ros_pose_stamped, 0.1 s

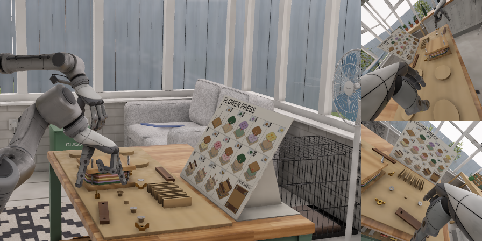R 578 -245 95, 0 1 -100, 99 -13 0, 68, tips 9 -6 134, 16 109 135, 7 47 80, -11 43 71. L 656 317 121, 0 0 -100, -51 86 0, 34, tips 14 -26 134, 25 -75 135, 6 -76 135, -11 -76 131. Base. Camera 274 -1629 526, 34 92 -19, 94 -34 3
right_pose: {position: {x: 0.5779, y: -0.2449, z: 0.0947}, orientation: {x: -0.753, y: -0.658, z: -0.002, w: 0.003}}
right_gripper: {position: 0.0679}
right_thumb: {thumb_x: 0.0093, thumb_y: -0.0063, thumb_z: 0.1341}
right_index: {index_x: 0.0162, index_y: 0.1087, index_z: 0.1354}
right_middle: {middle_x: 0.0067, middle_y: 0.0469, middle_z: 0.0802}
right_ring: {ring_x: -0.0108, ring_y: 0.0433, ring_z: 0.0715}
left_pose: {position: {x: 0.6563, y: 0.3172, z: 0.1215}, orientation: {x: -0.265, y: 0.964, z: -0.002, w: 0.000}}
left_gripper: {position: 0.0339}
left_thumb: {thumb_x: 0.0145, thumb_y: -0.0256, thumb_z: 0.1341}
left_index: {index_x: 0.0248, index_y: -0.0754, index_z: 0.1352}
left_middle: {middle_x: 0.0064, middle_y: -0.0760, middle_z: 0.1353}
left_ring: {ring_x: -0.0112, ring_y: -0.0760, ring_z: 0.1312}
base: {forward: 0.0000, left: 0.0000, turn_left: 0.000}

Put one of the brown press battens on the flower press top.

right_pose: {position: {x: 0.5779, y: -0.2448, z: 0.0948}, orientation: {x: -0.753, y: -0.658, z: -0.002, w: 0.003}}
right_gripper: {position: 0.0718}
right_thumb: {thumb_x: 0.0091, thumb_y: -0.0090, thumb_z: 0.1334}
right_index: {index_x: 0.0162, index_y: 0.1122, index_z: 0.1347}
right_middle: {middle_x: 0.0068, middle_y: 0.0467, middle_z: 0.0806}
right_ring: {ring_x: -0.0111, ring_y: 0.0434, ring_z: 0.0717}
left_pose: {position: {x: 0.6562, y: 0.3174, z: 0.1214}, orientation: {x: -0.265, y: 0.964, z: -0.002, w: 0.000}}
left_gripper: {position: 0.0338}
left_thumb: {thumb_x: 0.0146, thumb_y: -0.0256, thumb_z: 0.1341}
left_index: {index_x: 0.0248, index_y: -0.0761, index_z: 0.1352}
left_middle: {middle_x: 0.0064, middle_y: -0.0758, middle_z: 0.1361}
left_ring: {ring_x: -0.0112, ring_y: -0.0763, ring_z: 0.1313}
base: {forward: -0.0001, left: -0.0001, turn_left: 0.000}
